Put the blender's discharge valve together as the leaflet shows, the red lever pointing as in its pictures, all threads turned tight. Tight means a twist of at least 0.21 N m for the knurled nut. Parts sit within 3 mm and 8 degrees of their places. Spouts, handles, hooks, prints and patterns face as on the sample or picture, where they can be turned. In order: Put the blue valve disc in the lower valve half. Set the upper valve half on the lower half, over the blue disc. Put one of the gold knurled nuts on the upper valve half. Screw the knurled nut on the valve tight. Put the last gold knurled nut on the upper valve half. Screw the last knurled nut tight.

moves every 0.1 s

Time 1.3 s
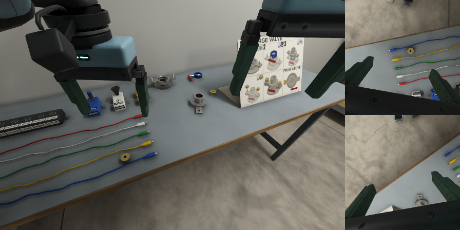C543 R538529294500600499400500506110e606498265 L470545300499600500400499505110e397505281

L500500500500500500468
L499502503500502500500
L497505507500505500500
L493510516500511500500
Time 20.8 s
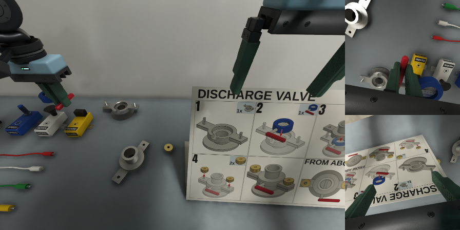C543 R538529294500600499400500506110e605498265 L421560324501600500400501505011e371528269

B497538533
B497539534
B497540534
B497540534
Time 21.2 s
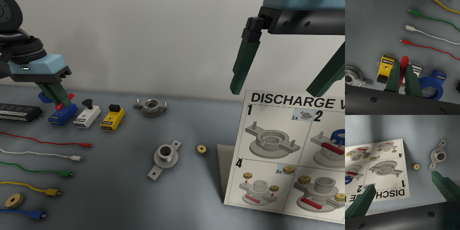C543 R538529294500600499400500506110e606498265 L421560324501600500400501505011e372528269

B497540534
B497540534
B497539533
B497538533
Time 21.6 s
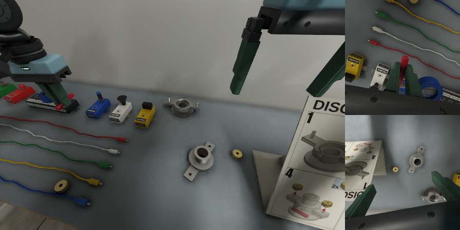C543 R538529294500600499400501506110e606498265 L421560324501600500400501505011e372527269

B497538532
L501499500500500501500 B497537532
L500500500 B497535530
B498534529
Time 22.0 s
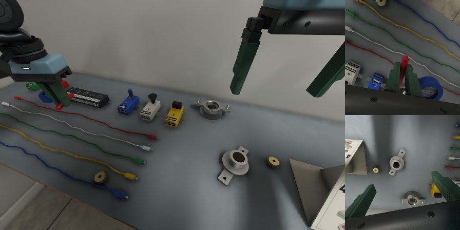C543 R538529294501600499400501506110e606498265 L421560324500600500400500505011e372527269

B498532527
B498530526
B498527524
B498525521
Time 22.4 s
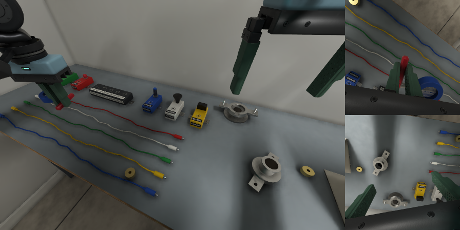C543 R538529294501600499400501506110e606498265 L421560324500600500400500505011e372527269

L501499500 B499522519
B499520517
B499517515
B499514512
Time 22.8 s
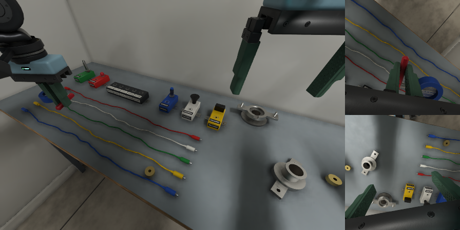C543 R538529294501600499400501506110e606498265 L421560324500600500400500505011e372527269

B499511509
B500508507
B500505504
hold
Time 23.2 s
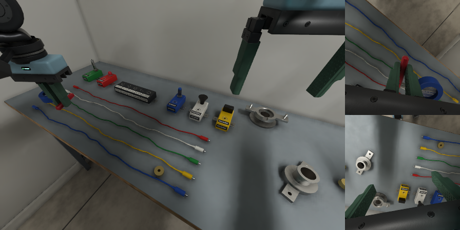C543 R538529294501600499400501506110e606498265 L421560324500600500400500505011e372527269

hold
R500500500500500500468
R497502502499502502500 L504499500501499498500
R493505505498506505500 L508498500502497494500
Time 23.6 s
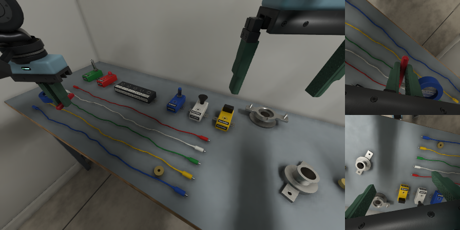C543 R537529294499600499400500507110e606498265 L422559324501600500400501505011e372528269

R488509510496511510500 L515496500503495489500
R484513514494515514500 L522494500504493484500
R479517518492519518500 L528493500504490479500
R475518520489521520500 L532491500504489475500
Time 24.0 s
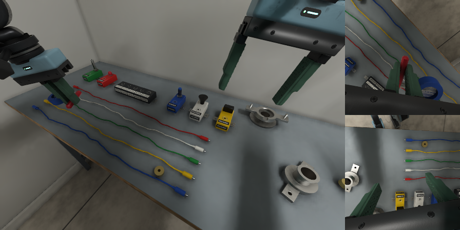C543 R531534300479598493406482529080e607504268 L430557324523597507403523495011e369530267

R473518521487522520500e504522510 L534489500504489473500
R473518522485522520500e503523510 L534488500503489472500
R474518522483521520500e502524510 L534488500502490472500
R474518522481520519500 L534488500501490472500
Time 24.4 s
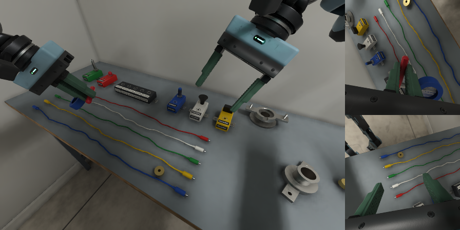C543 R519542309449584483428468562078e608514273 L445553324557580518422559483011e365535261

R474517522479518519500 L533487500500491472500
R474516522478517518500 L532487500499492472500e494510491
R475516522477516518500 L532487500498493471500e496510493
R476516522476514517500 L531486499498494471500e497514495
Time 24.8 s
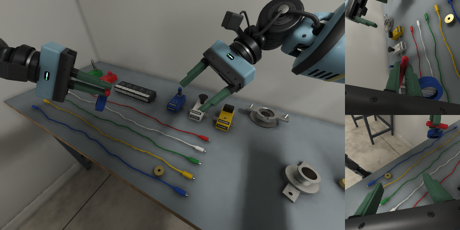C543 R508549318424560476455478587078e606527278 L459547324582552525455585474011e362539257

R476515523475512517500 L530485499498495471500e499515498
R476515522473510517500 L529486499497496471500e502516502
R475513519472509517500 L526488499497497474500
R475511515473507516500 L522491499497499479500
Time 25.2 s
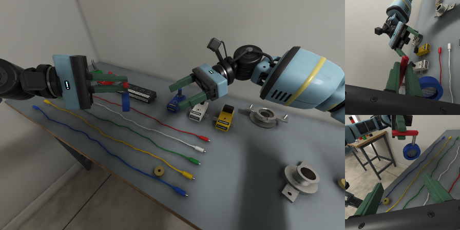C543 R498556328409529471472506596078e599544284 L472542324594516529494595468011e363547258

R475507510475505514500 L515493499498499485500
R478503505479503512500 L508495500499499490500
R483500500485501509500 L504497500500500495500
R489499498491501505500
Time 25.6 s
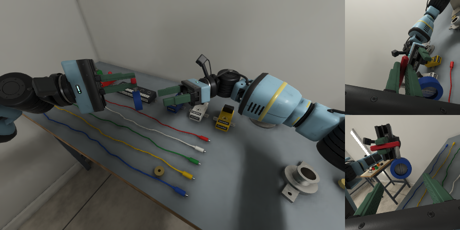C543 R488558330404503471473531591078e591555287 L476540324595501530509594467011e365553260

R494499498496500502500
R499500499499500501500
hold
hold
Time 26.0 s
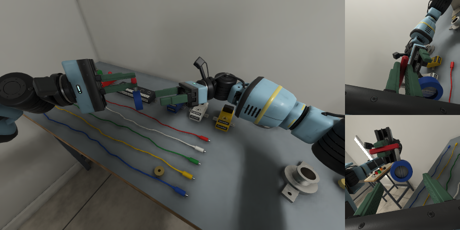C543 R487558330404500471473534590078e590557287 L476540324595501530509594467011e365553260

R497499499500500500500
R493499497499500500500
R488499495499499501500
R484499495499499501500
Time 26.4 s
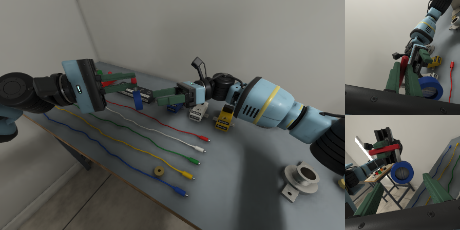C543 R484557329404499471472535590078e589557287 L476540324595501530509594467011e365553260

R480499494499500501500
R479499493499500501500
R482499494e491498504
R487499497
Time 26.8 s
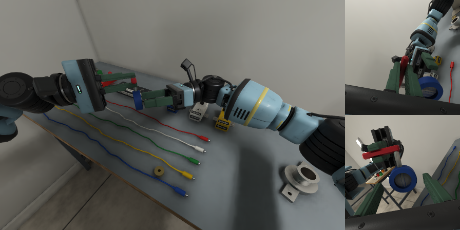C543 R476557326405497470471536589078e585557288 L476540324595501530509594467011e365553260

R493499498
R496499499
hold
hold
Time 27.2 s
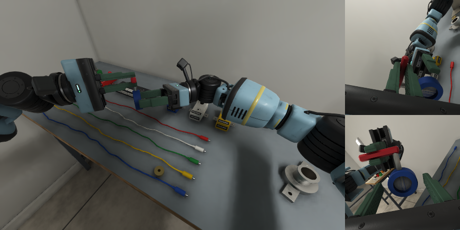C543 R474556325405497470471536589078e583557289 L476539324595501530509594467011e365553260

R501500500500500500467
hold
hold
hold
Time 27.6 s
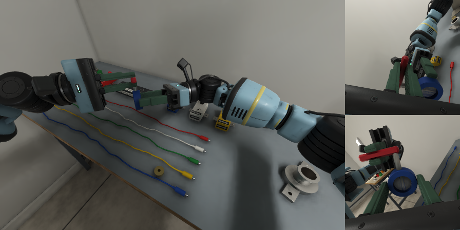C543 R474556326405498470472536589055e583557289 L476539323595501530509594467011e365553260

hold
hold
L500500500500500500525
hold
hold
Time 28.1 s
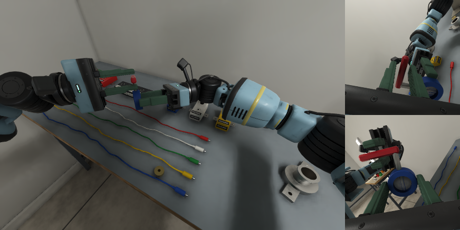C543 R474556325405498470471536589055e584557289 L476539323595501530509594467032e365553260

hold
L498500499
L494500498
L489500496
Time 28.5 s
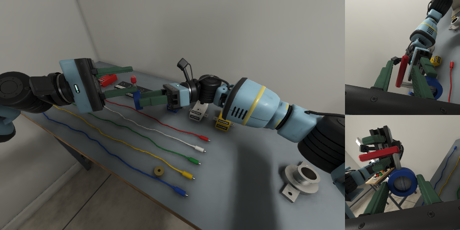C543 R474556325405498470471536589055e583557289 L475539323595501530509594467036e364553259

L483501494501500501500
R502500500501500499500 L481502491502500505500
R507501501503500497500 L483505489503500511500
R517503503507500494500 L489508487504502517500
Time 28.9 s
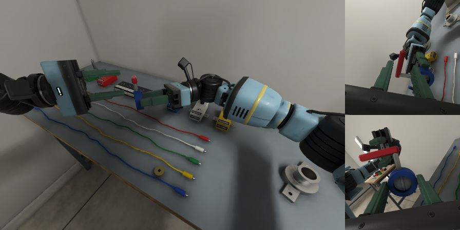C543 R475556326404500470472534590055e585556289 L468540320595508530502595469036e360550252

R527506506511499491500 L495511485506503524500
R537508508516499488500 L499513484507504528516
R545509510519498485500 L500514485507505530500
R550510510520496484500 L501514485507507531500
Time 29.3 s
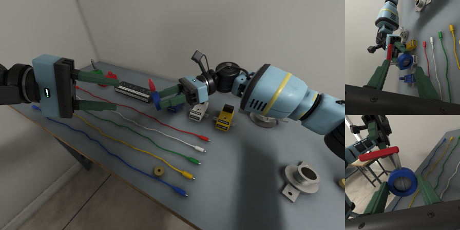C543 R490560329407522471475518595055e593548287 L467546313587541527464591479052e360543253

R551510511520495483500e518472493 L500514485506509531500
R551510511520494483500e516471492 L502517484505510530500
R551509511520492483500 L507520483504511529500
R552510512519491482500 L514526482503513529500
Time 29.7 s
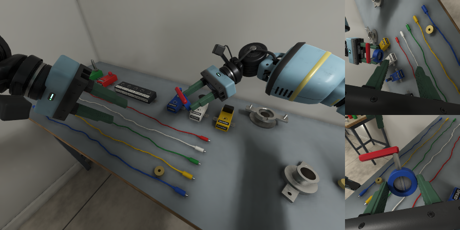C543 R512564334419552475468496595055e600537283 L468553307565573520426567494052e366537264

R552509512518491482500 L521532482502514529500
R552509512517490482500 L526537481500515529500
R553508511516489482500 L529539480499516528500
R553508512516488481500e505484494 L529539481497515527500
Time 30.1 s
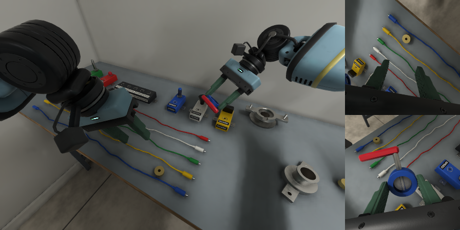C543 R535568339439577481452483586055e604531280 L478568299532594510406531513052e386531283

R553508512515487481500e504483494 L528539482496515525500
R553508512513487482500 L523537484496513520500
R553508512511487483500 L517534488497509514500
R553512511510488483500 L510528493498506508500
